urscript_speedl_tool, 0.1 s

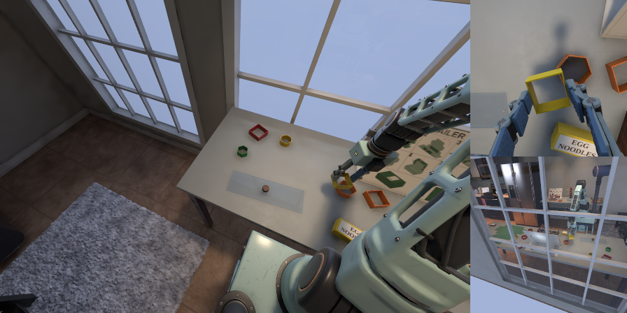R 424 587 314, -1 100 0, 100 1 -7, 57. Base. Camera 710, 0 82 57, 100 0 0

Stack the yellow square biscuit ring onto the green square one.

speedl(in_tool([-0.149, 0.177, -0.001, 0.01, 0.04, 0.24]), a=5)
rq_move(167)
set_base([0.000, 0.000, 0.00])
